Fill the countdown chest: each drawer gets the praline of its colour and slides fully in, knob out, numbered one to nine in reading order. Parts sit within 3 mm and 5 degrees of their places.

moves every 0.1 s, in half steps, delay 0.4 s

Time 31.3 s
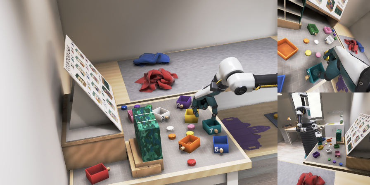C523 R541677592500600500419500558037t515511624i515583625m506544574r490540566l479539560e642640579

R495498503500496500500t500495500i500504500
R493498502t500496500i500505500
R491498502t500495500i500505500
R491498502500498500500t500495500i500505500
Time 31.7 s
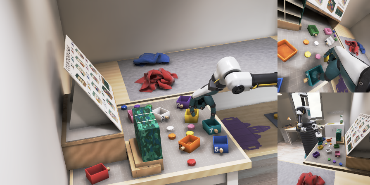C523 R540677593500600500417500556045t515506624i515588625m506544574r490540566l479539560e641639580

R491496502500496500500t500495500i500504500
R493496504502496500500t500495500i500504500
R493496504502496500500t500495500i500504500
R493498502t500496500i500504500
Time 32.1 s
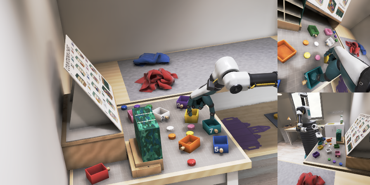C523 R538677594500600500416500555055t515499624i515595625m506544574r490540566l479539560e639639580

R493498502500498500500t500496500i500505500
R493498502500496500500t500496500
R493496502t501496499i501504499
R496496501t501497499
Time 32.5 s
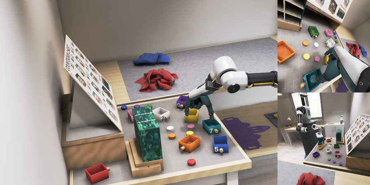C523 R536677595500600500415500553063t515494624i515600625m506544574r490540566l479539560e638638580

R498496500
R498496500500498500500t500499500
hold
hold
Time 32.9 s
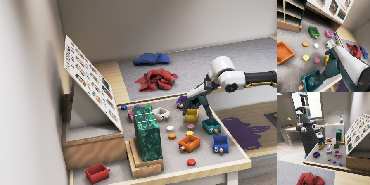C523 R535677596500600500414500551070t515489623i515604624m506544574r490540566l479539560e636638580

hold
hold
hold
hold
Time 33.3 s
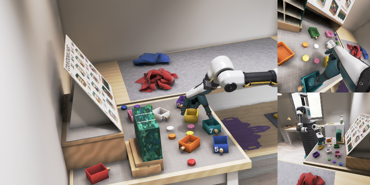C523 R534677596500600500414500550072t515488623i516605624m506544574r490540566l479539560e636638580

hold
R503508497
R503518497500502500500
R503528497
R501530496
R503524497
R500512498
R500504498
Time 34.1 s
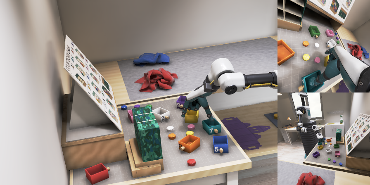C523 R535681596500600500414500551072t515488623i516605624m506544574r490540566l479539560e636639579

hold
R502498499
R502498500
R500498502
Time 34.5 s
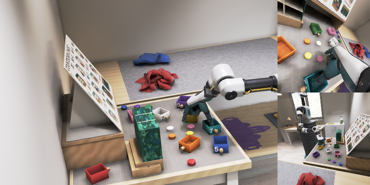C523 R535685595500600500414500551072t515487623i516605624m506544574r490540566l479539560e636640577

hold
hold
R502496500
R502486499
R500472498t500502501
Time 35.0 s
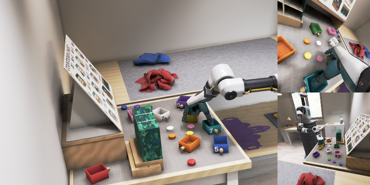C523 R535685596500600500414500551073t515487623i516605624m506544574r490540566l479539560e636640577

R500460498t500501500
R500458498
R500472498
hold
hold
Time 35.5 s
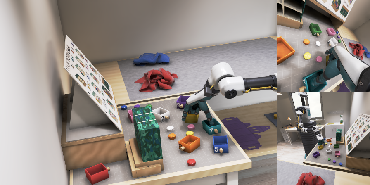C523 R535682596500600500414500551072t515488623i516605624m506544574r490540566l479539560e636638579

hold
hold
hold
hold
